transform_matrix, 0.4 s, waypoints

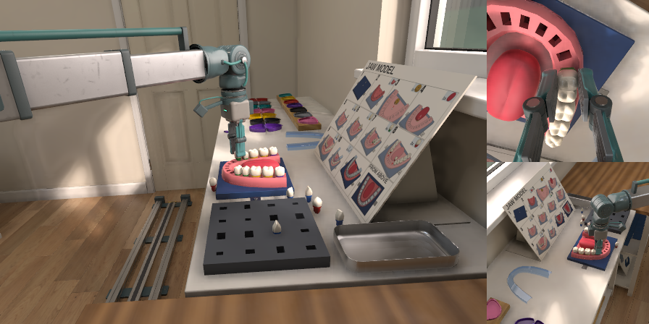R 572 -552 68, 0 0 -100, 88 47 0, 19. Base. Camera -227 -573 338, 93 1 -36, -1 -100 -6
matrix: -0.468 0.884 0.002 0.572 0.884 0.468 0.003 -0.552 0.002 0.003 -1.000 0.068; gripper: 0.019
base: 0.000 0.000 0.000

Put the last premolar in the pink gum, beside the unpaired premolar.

matrix: -0.472 0.881 0.002 0.572 0.881 0.472 0.003 -0.552 0.002 0.003 -1.000 0.060; gripper: 0.000
